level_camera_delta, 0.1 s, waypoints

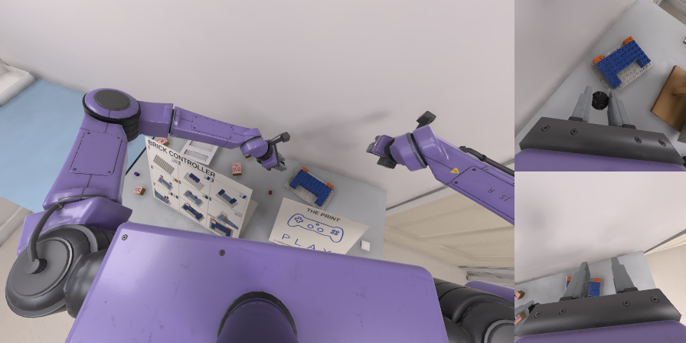R 381 480 304, 25 83 50, 89 0 -45, 40. L 98 635 342, 57 82 7, 12 0 -99, 30. Base. Head 8 64. Camera 767, 0 90 44, 100 0 0

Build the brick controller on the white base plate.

R500500500 L560519482500523499490 B500500500
